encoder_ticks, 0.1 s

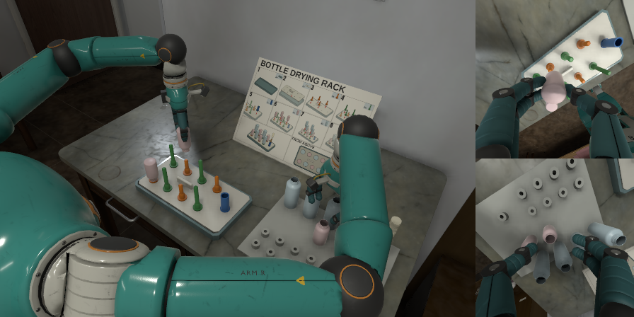R joints 79 79 -39 87 92 -98 -37, 545 -374 898, 1 10 -100, 43 90 9, 54, tips 0 -36 145, 12 35 146, -12 35 147. L joints 114 48 -66 92 -82 97 -58, 513 53 948, -2 -5 -100, -63 -77 5, 26, tips 0 22 145, 12 -21 146, -12 -21 146. Torso joints 390. Base. Camera -6 -512 1508, 61 44 -66, 60 -80 1
2953,2942,1608,3042,3089,930,1632,54,0,-36,145,12,35,146,-12,35,147,3345,2594,1302,3099,1116,3151,1384,26,0,22,145,12,-21,146,-12,-21,146,390,0,0,2048

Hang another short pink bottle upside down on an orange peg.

2973,2928,1579,3036,3043,903,1647,54,0,-36,145,12,36,147,-12,35,147,3334,2590,1269,3118,1083,3137,1386,12,0,8,140,12,-10,143,-12,-10,143,391,0,0,2048
